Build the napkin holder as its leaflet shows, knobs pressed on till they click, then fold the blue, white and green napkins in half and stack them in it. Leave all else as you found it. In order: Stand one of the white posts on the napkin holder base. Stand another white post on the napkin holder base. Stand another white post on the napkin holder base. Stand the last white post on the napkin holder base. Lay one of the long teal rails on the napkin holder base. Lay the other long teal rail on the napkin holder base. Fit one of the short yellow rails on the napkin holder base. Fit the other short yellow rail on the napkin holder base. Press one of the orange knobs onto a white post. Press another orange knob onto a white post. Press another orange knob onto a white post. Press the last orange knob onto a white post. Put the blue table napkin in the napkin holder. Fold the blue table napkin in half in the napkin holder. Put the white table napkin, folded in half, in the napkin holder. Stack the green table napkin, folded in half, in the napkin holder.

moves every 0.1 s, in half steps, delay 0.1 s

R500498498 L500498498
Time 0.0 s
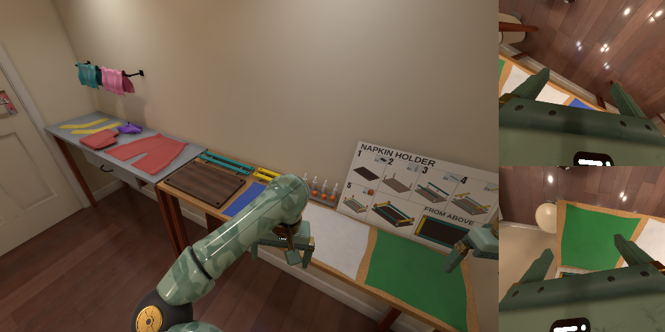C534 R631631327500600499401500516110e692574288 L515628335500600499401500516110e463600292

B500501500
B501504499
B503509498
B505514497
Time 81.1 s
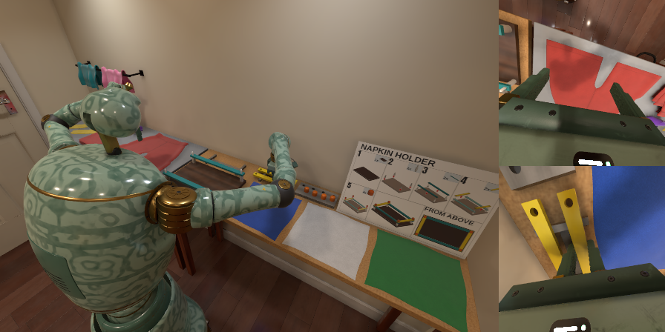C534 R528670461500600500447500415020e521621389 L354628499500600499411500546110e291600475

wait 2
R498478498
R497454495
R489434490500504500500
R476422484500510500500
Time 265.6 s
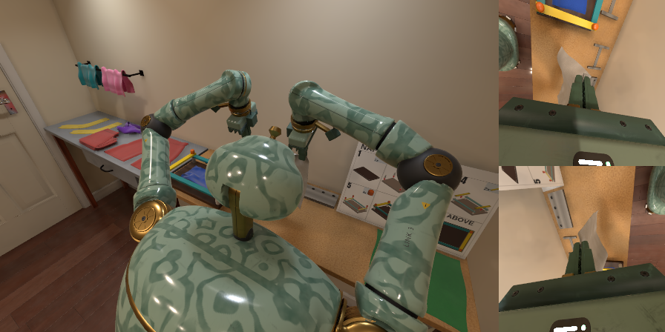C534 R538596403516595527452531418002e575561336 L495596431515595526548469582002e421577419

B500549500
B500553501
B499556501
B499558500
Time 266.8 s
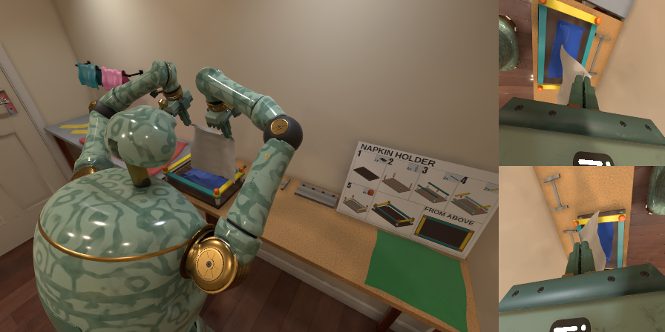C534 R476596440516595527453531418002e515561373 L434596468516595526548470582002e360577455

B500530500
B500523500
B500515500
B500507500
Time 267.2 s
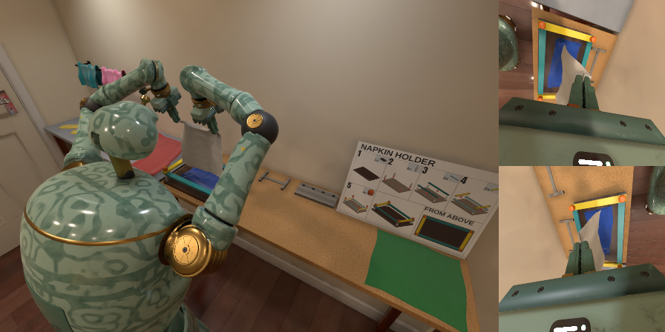C534 R464596447516595527453531418002e503561380 L422596475516595526548470582002e348577462

hold
hold
hold
hold
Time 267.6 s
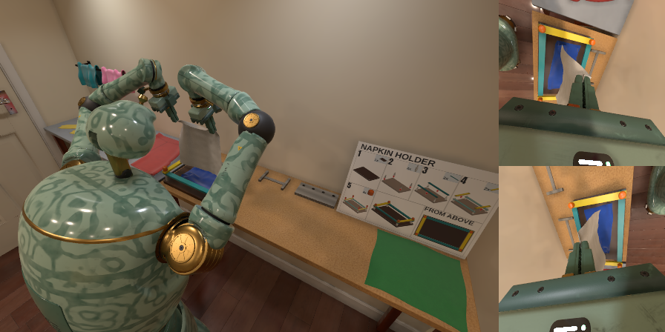C534 R463596448516595527453531418002e501561381 L420596476515595526548469582002e347577463

hold
hold
hold
hold
hold
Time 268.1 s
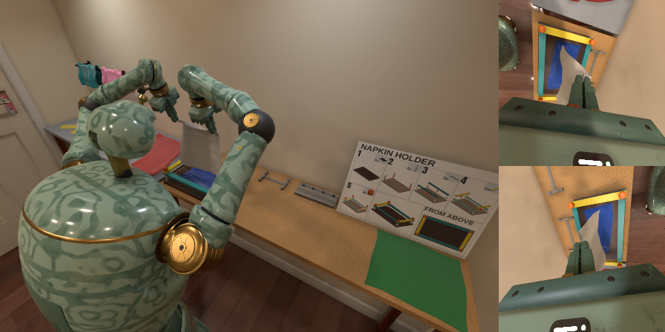C534 R463596448516595527453531418002e501561381 L420596476515595526548470582002e347577463

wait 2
R497502495 L497502495
R494506489498500500500 L493508491498500500500
R490510484496500501500 L488514486496500501500
R487512482494500501500 L487516484494500501500
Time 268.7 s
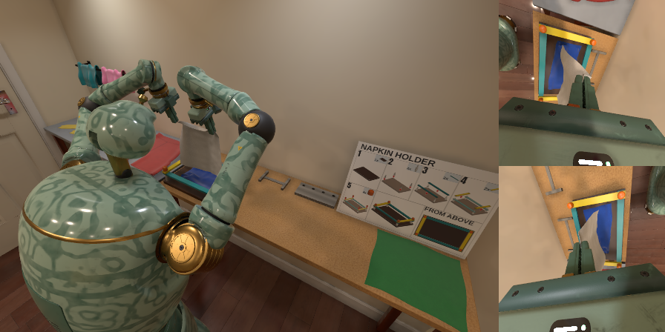C534 R462597447516595526453531417002e501561381 L420597475516595526548470583002e346578463

R489514482494500501500 L488518486494500501500
R489516484494500501500 L488520488495500503500
R490520486494500501500 L490522488495500503500
R492520487494500501500 L491522490494500501500
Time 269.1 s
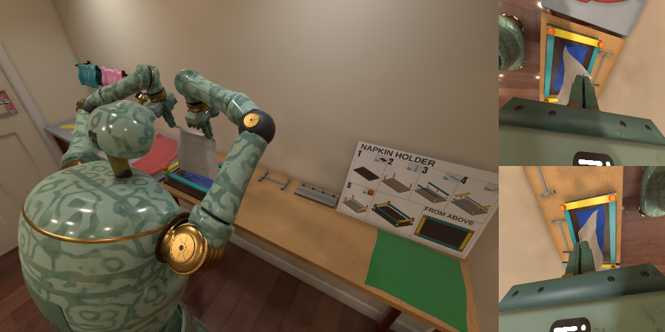C534 R460601444514596522452526416002e501561381 L417601472515597522548474584002e343580463

R492522488494500501500 L493524493494500501500
R493522491496502501500 L495524493494500501500
R495518491496502501500 L497520495496500501500
R497514493496500499500 L496514497498500502500
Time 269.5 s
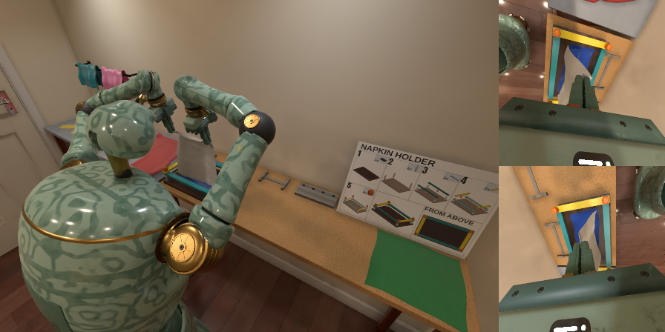C534 R458606441514597518452522415002e502562382 L416607470514598517548478585002e341583464

L498506500
L498502500
hold
hold
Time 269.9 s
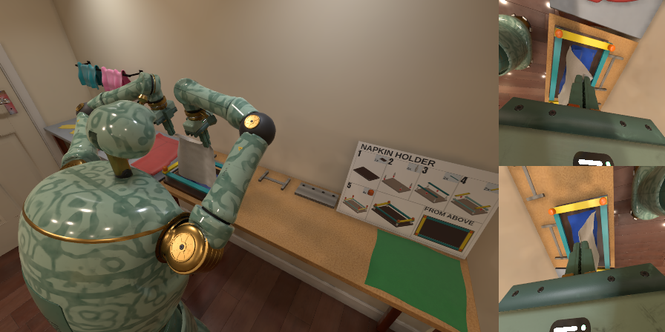C534 R457607441514598516452521415002e502563382 L416609470513598516549480585002e341584464

hold
hold
hold
R502502500 L498502500
R502506502 L498506500
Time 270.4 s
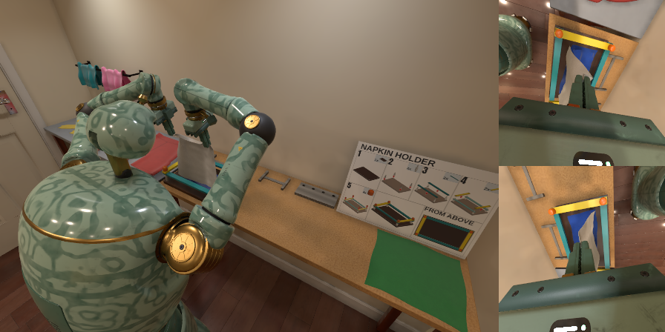C534 R457607441514598516452521415002e502563382 L416609470513598516549480585002e341584464

R501510504 L498510500
R502512502 L498510498
R502512500 L498510498
R502510500 L500510500
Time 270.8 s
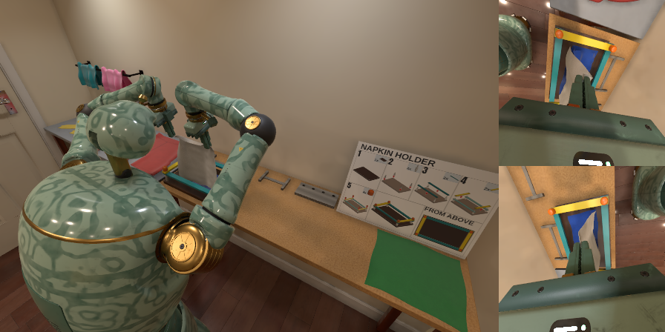C534 R458609442514598516452521415002e502564383 L416611470513598516548480585002e340585464

R503508505 L501508504
R507506507 L503506509
R507506509498500502500 L506506511498500502500
R506506511 L506506511
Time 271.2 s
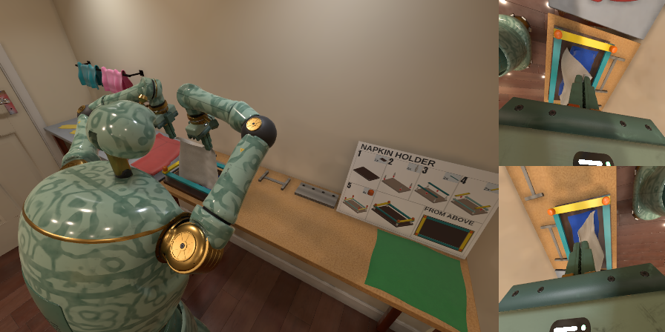C534 R459612443514598516452521415002e503566384 L416613471513598516548480585002e340586465

R508508512 L506508511
R508510512498500500500 L506510513500500500500
R508510512 L508512513498500502500
R508512512498500502500 L508512513
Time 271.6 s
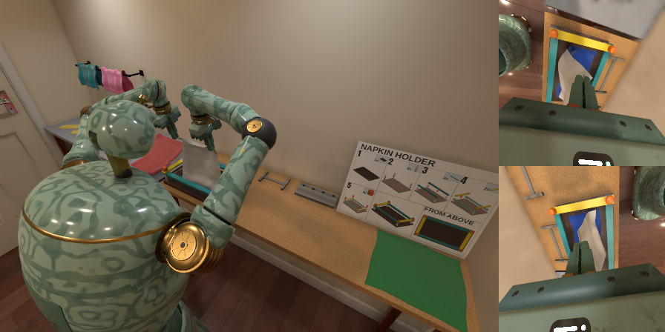C534 R460614446512598515452519415002e503568386 L418615474513598514549481585002e342588466

R510514512 L508512513500500502500
R510514514 L508514513498500502500
R508514513498500502500 L508514513498500502500
R510516514 L508516515498500502500
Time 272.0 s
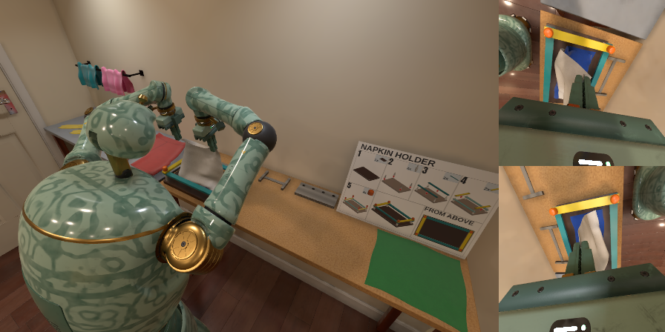C534 R462617448511598514451517414002e504571388 L419618477511599513549483586002e345590467

R511518516498500502500 L510518516
R510518516496500501500 L510518516498500502500
R510518516 L508516515498500502500
R508516513498502500500 L508514513498500502500
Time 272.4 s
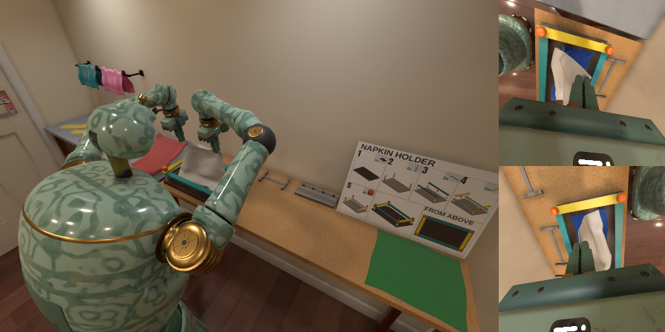C534 R464621452510599511451514414002e503575390 L422623481510599510549486586002e347592468

R505508507 L505510507
R502502500500500500500
hold
R500498498
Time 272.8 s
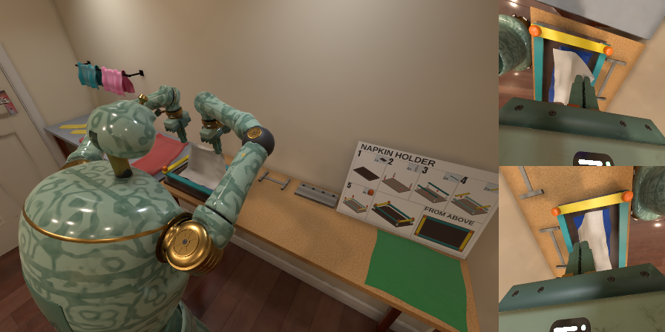C534 R465624454510599510451513414002e503577391 L423625483509599509549488586002e349594469

hold
hold
hold
hold
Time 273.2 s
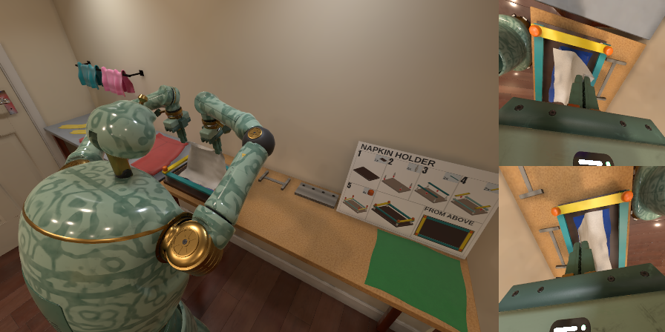C534 R465624454510599510451513414002e503577391 L423625483510599509549487586002e349594469

hold
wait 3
R492490487 L492490488502500500500
R484482475502500498500 L484482477502500498500
R481476468505500497500 L482476473504500499500
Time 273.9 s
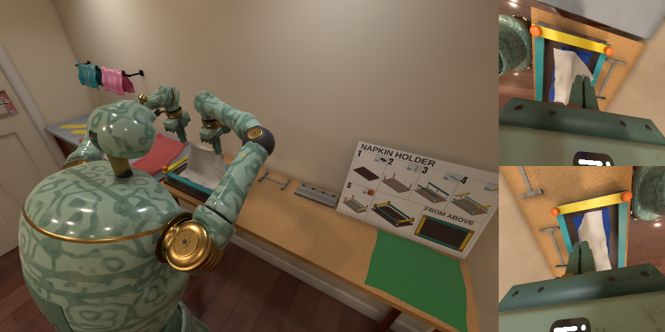C534 R465623454510599510451513414002e503576391 L422625482509599509549487586002e348593469

R481474466 L484474475504500499500
R483472467502500498500 L486472475504500499500
R481470466505500497500 L484470475504500499500
R480470464505500497500 L484470475504500499500
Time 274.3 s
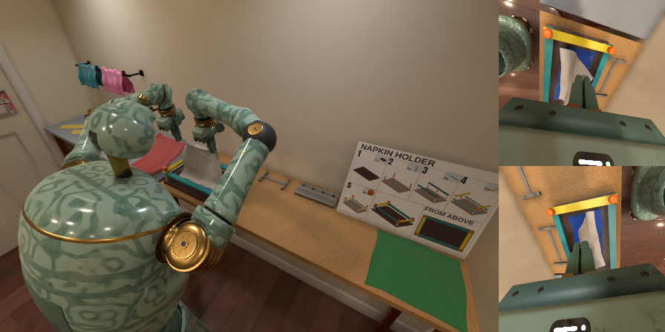C534 R461618447511598513451517414002e504570387 L419619476511599513549483585002e344590467

R481472466502500498500 L484472477502500498500
R486474475502500498500 L485474479502500498500
R489474482 L487474484
R492476487 L490478488
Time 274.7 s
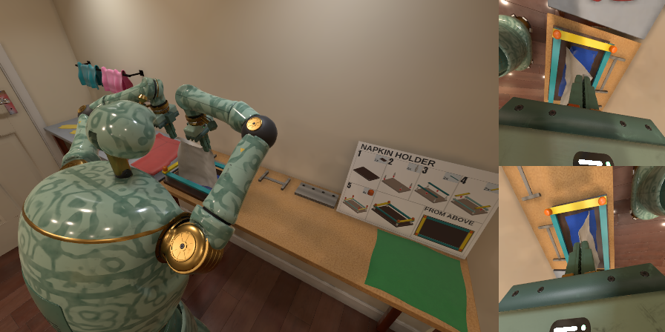C534 R457612441513598516452520415002e503565383 L416614472513598515549481585002e340586465

R494482489 L495482493
L496490497
R500496498 L498496500
hold
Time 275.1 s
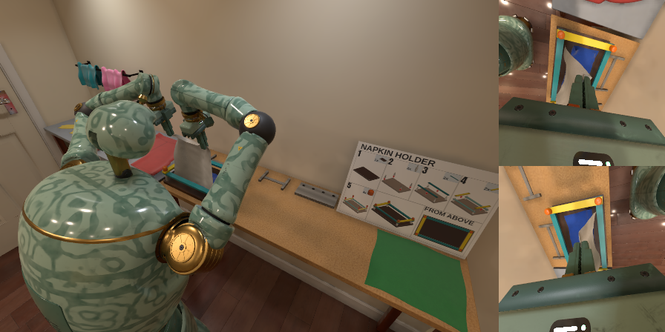C534 R455608438513598517452521415002e502562381 L415609469513598515549480585002e340583463

hold
hold
hold
hold
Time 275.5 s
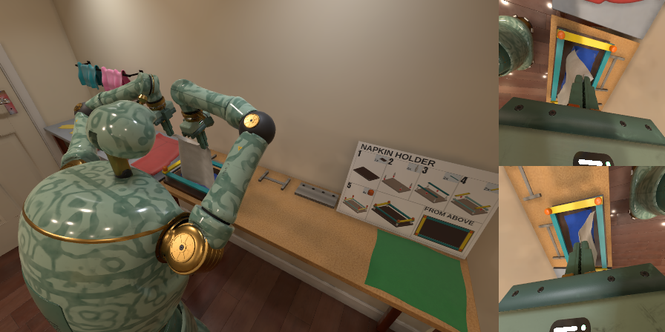C534 R455608438513598516452521415002e502562381 L415609469513598515549480585002e340583463

hold
hold
hold
hold
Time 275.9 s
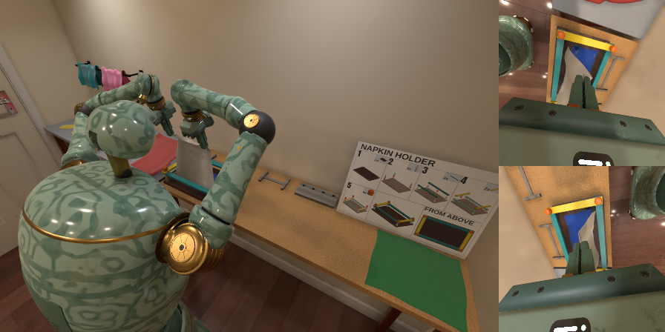C534 R455608438513598516452521415002e502562381 L415609469513598515549480585002e340583463

hold
hold
hold
hold
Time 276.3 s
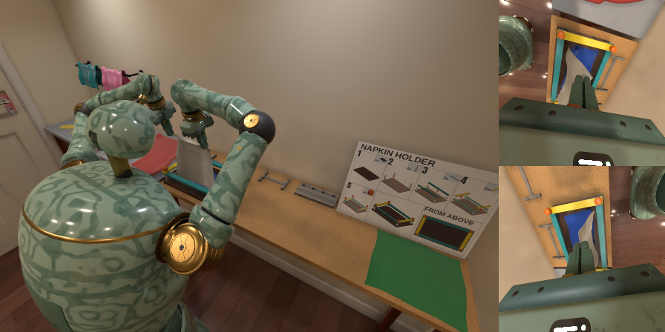C534 R455608438513598516452521415002e502562381 L415609469513598515549480585002e340583463

hold
hold
hold
hold
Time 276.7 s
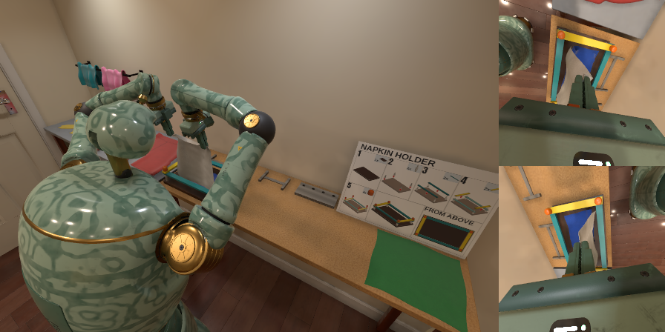C534 R455608438513598516452521415002e502562381 L415609469513598515549480585002e340583463

hold
hold
hold
hold
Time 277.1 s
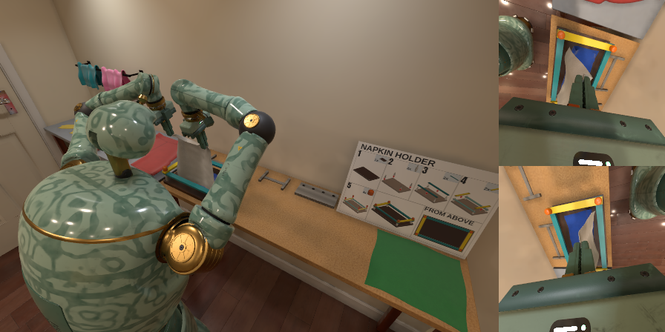C534 R455608438513598516452521415002e502562381 L415609469513598515549480585002e340583463

hold
hold
hold
hold
R502508498 L498506500
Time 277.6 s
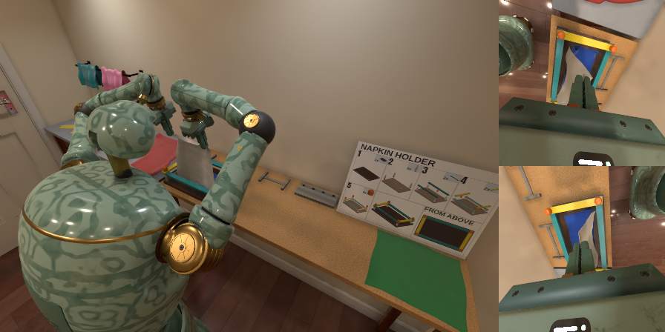C534 R455608438513598516452521415002e502562381 L415609469513598515549480585002e340583463

R502514498 L498514500
R500516500 L500516502
R502514500 L500514502
R505512505 L501510504
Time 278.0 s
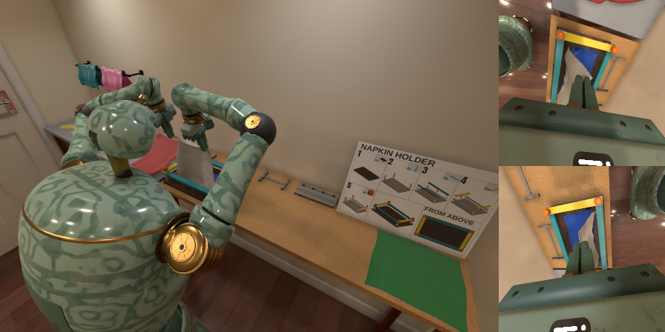C534 R455610438513598516452521415002e502563382 L415612469513598515549480585002e339585464

R508508512 L503508507
R511508516498500500500 L505508509e509514508
R511508516 L506508511e509514508
R510510516498500500500 L508510513498500502500
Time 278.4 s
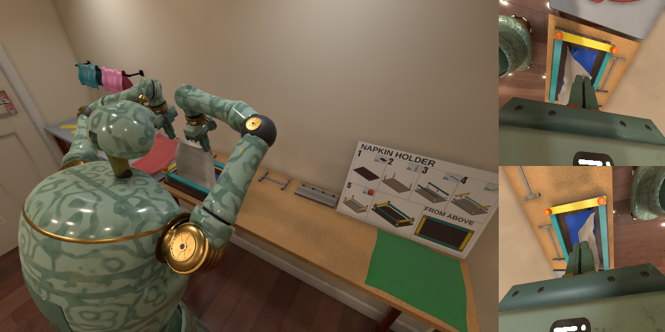C534 R457613441513598515452520415002e503565383 L416614471513598515549480585002e340587465

R510510514 L506510513
R510512514498500502500 L506512511
R510512514 L506512513500498502500
R510514514 L508512515498500502500
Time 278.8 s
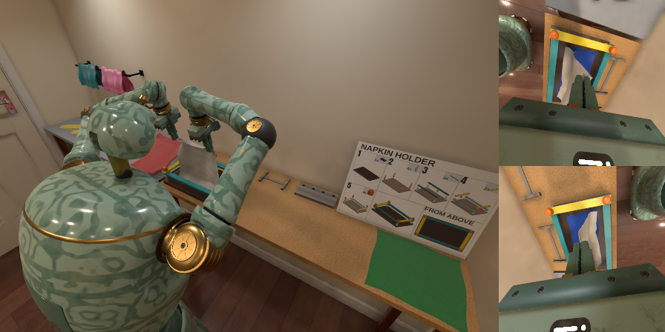C534 R459615444512598514451518415002e503568385 L417616473512598514549482585002e342589466

R510516514498500500500 L508514513498500502500
R510518516498500502500 L508516513498500502500
R510518516498500502500 L508516515498500502500
R511518516496500501500 L510518516498500502500
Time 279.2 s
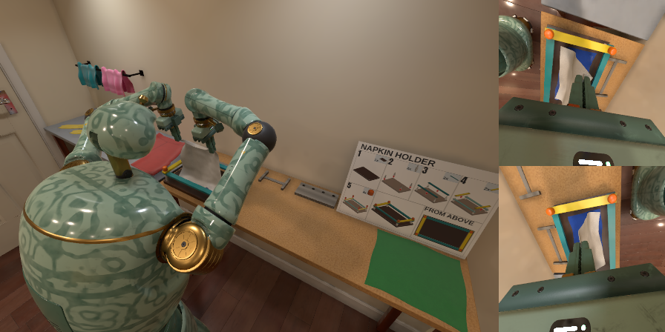C534 R461619448511599513451516414002e503571387 L419620477511599511549485586002e344591467

R511518516 L510518516498500502500
R511518516498500502500 L510518516498500502500
R510518514 L508514513
R505510507 L505508509
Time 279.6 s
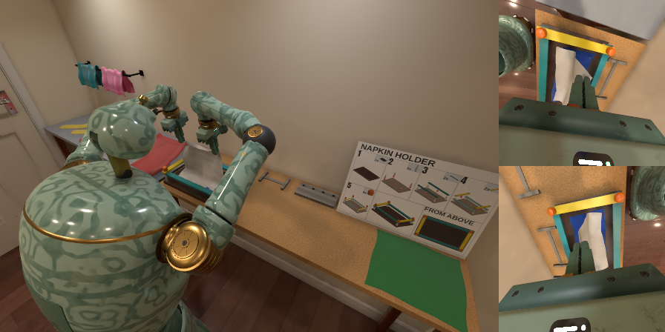C534 R463623451509599510451513414002e504575390 L421624481510599509549487586002e347593468

L500502502500500500500
R500500498
hold
hold
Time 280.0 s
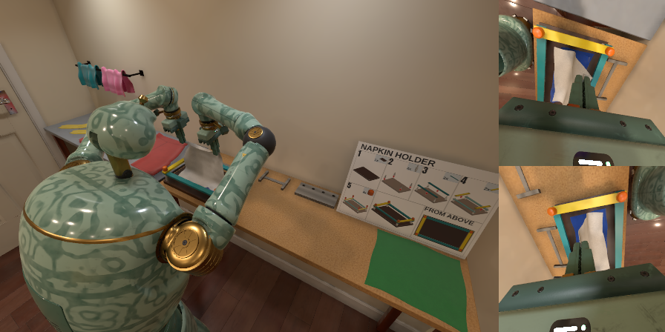C534 R463624452509599510451514414002e504576391 L422625481510599509549487586002e347594469

hold
hold
hold
hold
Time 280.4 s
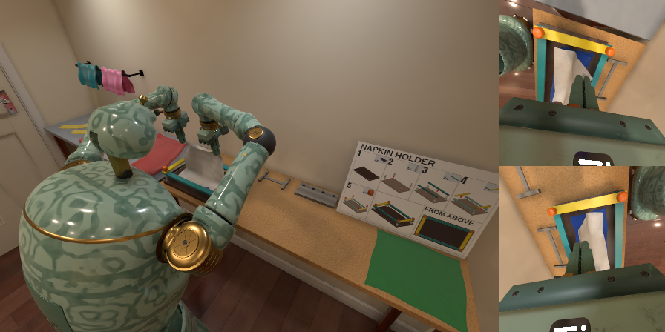C534 R464624452509599510451514414002e504576391 L422625481510599509549487586002e347594469

hold
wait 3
R502502502498500500500 L502502502500500502500
R505506507 L503506507
R508512512498500502500 L506512511498500502500
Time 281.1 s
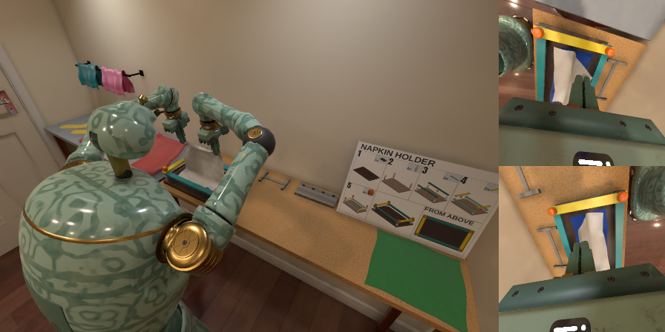C534 R464624453509599509451513414002e504576391 L422626482509599509550488586002e348594469

R510514514496502501500 L508516513496500501500
R510516516496502501500 L508518513498500502500
R510518516498500502500 L508516515498500502500
R510518514498500502500 L508516513497500504500
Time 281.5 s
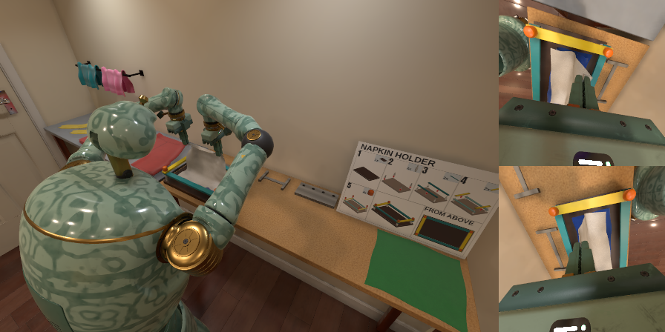C534 R466627456508599507450510414002e503579393 L424629485508599507550490586002e350596470

R510516514498500502500 L508518513497500504500
R510516514498500502500 L508518513498500502500
R510518516496500501500 L508518513498500502500
R510518516496500501500 L508516513498500502500
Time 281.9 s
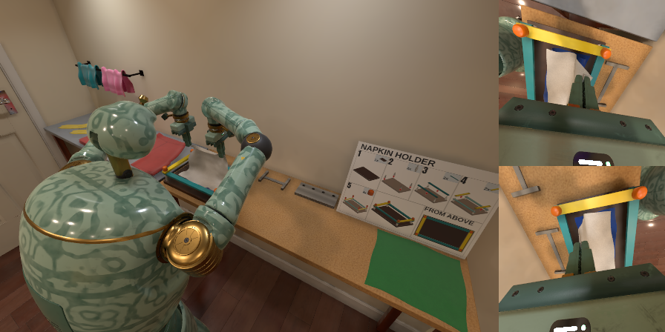C534 R468632460506600504450507413002e502583395 L426634488506600504550494586002e353599471

R510516516498500502500 L508518515498500502500
R510516516498500502500 L508518513498500502500
R510518514498500502500 L508518513498500502500
R508520512498500502500 L506518511498500502500
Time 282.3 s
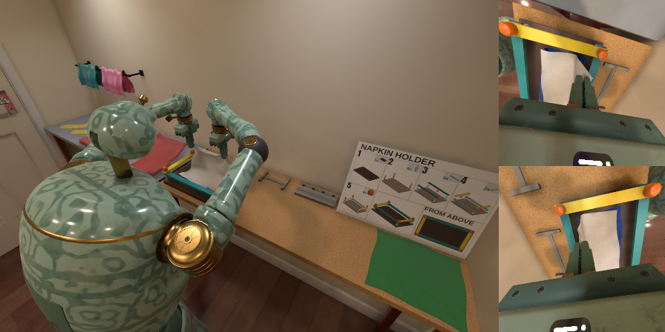C534 R470636464505600502450504413002e500587398 L428638492504600501550497586002e357601471

R507520509498500502500 L505520509498500502500
R505520507498500502500 L503520507498500502500
R505520505498500500500 L501522504498500502500
R503518505498502500500 L502518502
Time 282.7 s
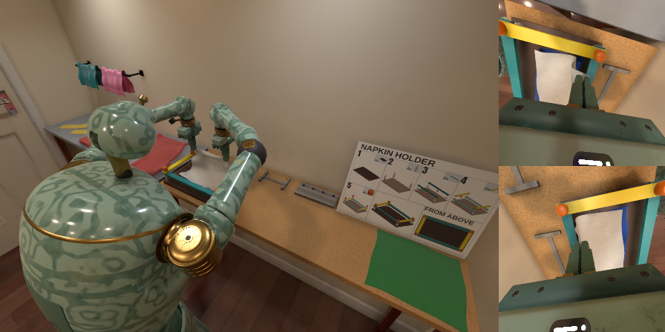C534 R471641466503600500450501413002e499591400 L429642494503600499550499586002e359604472

R502514502 L500512500
L500506500
hold
hold
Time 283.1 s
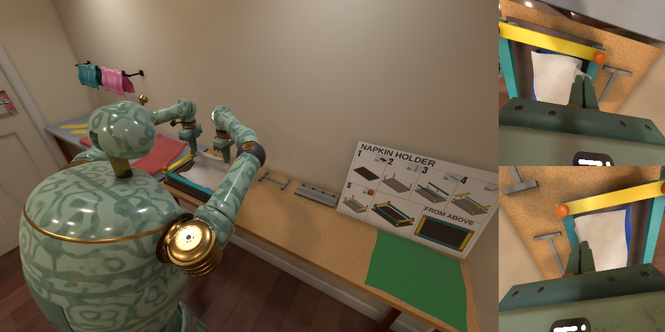C534 R472644466503600499450501414002e498593400 L429646494503600498550500586002e360606472

L498498498
hold
hold
R497504493 L497500495
R496508489 L493504491
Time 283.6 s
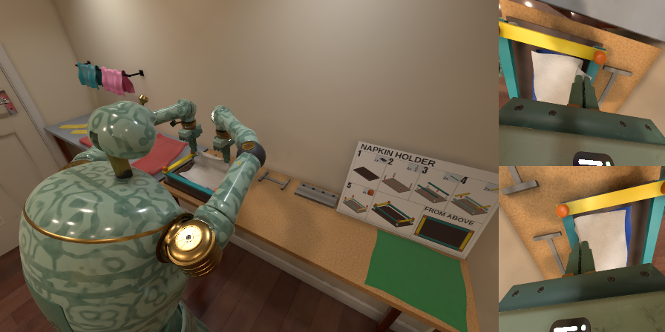C534 R472644466503600499450501414002e498593400 L429646494503600499550500586002e359606472

R494510487 L492508485
R492514485502500500500 L489510480502500500500
R493516481 L489512480
R491516480502500500500 L491512480502500500500
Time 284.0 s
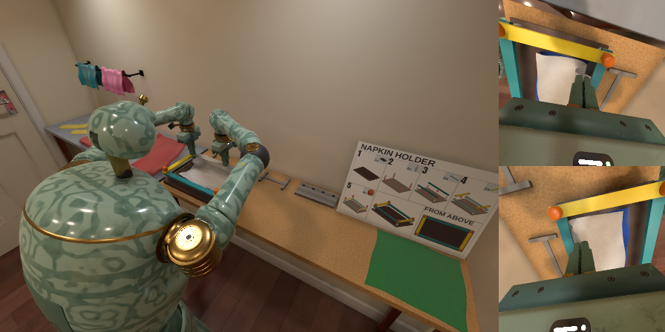C534 R471646464503600500450502414002e501594399 L428648491503600500550499586002e357607472

R491516482502500500500 L489512482
R491516480502498500500 L489514482502500500500
R493516483502500500500 L491514482502500500500
R493516483502500500500 L491512480502500500500
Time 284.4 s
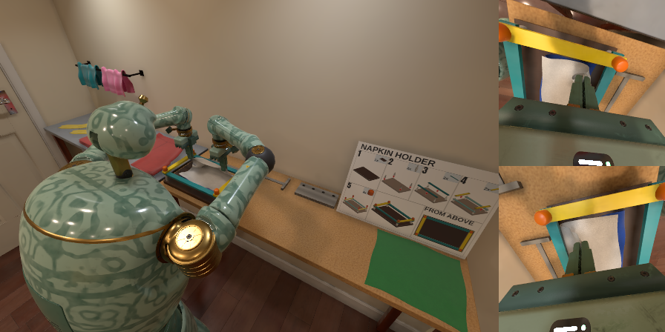C534 R468651459503600502450503413002e505595397 L425651487503600501550497586002e353608471

R493516483502500498500 L491514482504500501500
R491516480502500498500 L491514482
R491516482502500500500 L489514480502500500500
R493516483 L489514480
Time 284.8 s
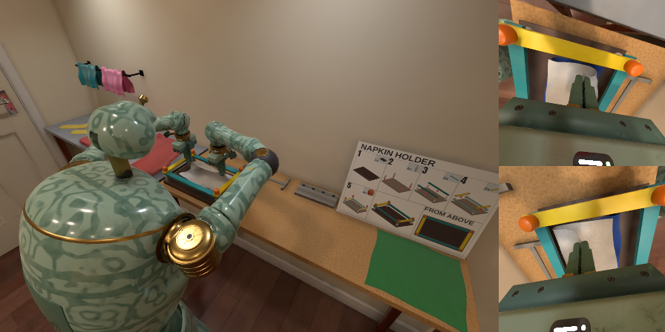C534 R467655456503600504450505413002e508597396 L424654483503600503550495586002e350610471

R493516483502500500500 L491512482502500500500
R491516480 L491512482
R491516480 L489514480
R491514482 L489514482502500500500
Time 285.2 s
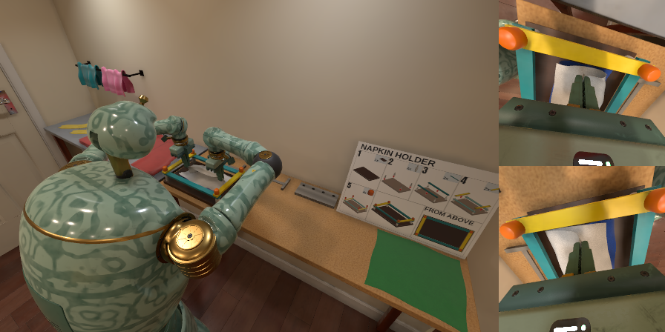C534 R465658452503600506450506413002e510598395 L422658479503600505550494586002e347612471

R494512487 L492510487
R496508489502500498500 L494506489
R497504493
R499500496500500500500
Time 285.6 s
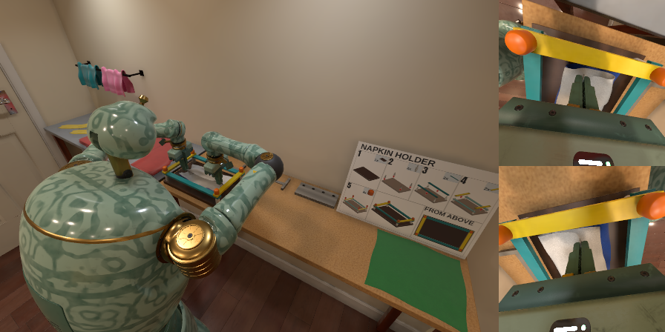C534 R463661449504600507450508414002e511599394 L420660476503600506550493586002e345613470

hold
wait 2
R500500498 L498500498
R500502498 L498502498
R498506498 L497504495
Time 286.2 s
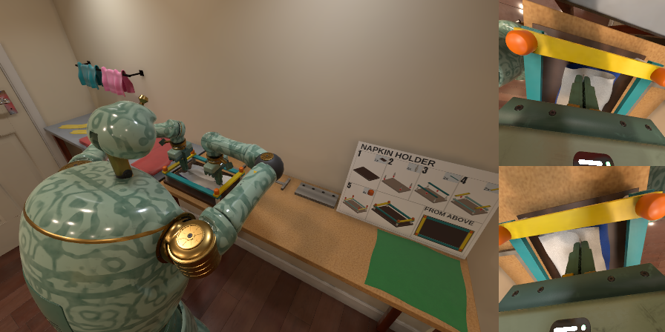C534 R463661449503600506450507414002e512599394 L420660476503600506550494586002e345613470

R497506495498500500500 L495504495
R497506493 L495504495
R497506495 L497504495498500502500
R499508496 L497504495
